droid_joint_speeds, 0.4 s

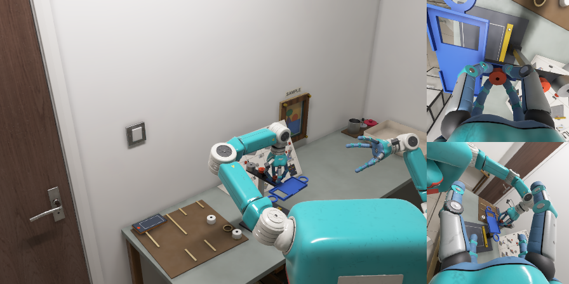R joints 54 33 -2 105 125 -80 58, 391 -106 405, -28 96 -7, 96 28 1, 126, tips 0 -73 123, 72 0 123, 0 72 123, -72 0 123. L joints 104 56 -81 93 -73 91 158, 491 192 245, 2 2 -100, -16 99 1, 26, tips 0 19 124, 20 0 124, 0 -20 124, -20 0 124. Torso joints 365. Base. Camera -1064 450 1253, 88 0 -47, -1 -100 -3

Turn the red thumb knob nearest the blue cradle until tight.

[0.00, 0.00, 0.00, 0.00, 0.00, 0.00, 0.00, 0.00, 0.000, 0.000, 0.000, 0.000, 0.000, 0.000, 0.000, 0.000, 0.000, 0.000, 0.000, 0.000, -0.11, -0.02, 0.16, 0.01, -0.09, 0.09, -1.65, 0.95, 0.000, -0.042, -0.030, -0.063, 0.000, -0.047, 0.000, 0.065, -0.049, 0.065, 0.000, -0.049, 0.000, 0.000, 0.000, 0.000]
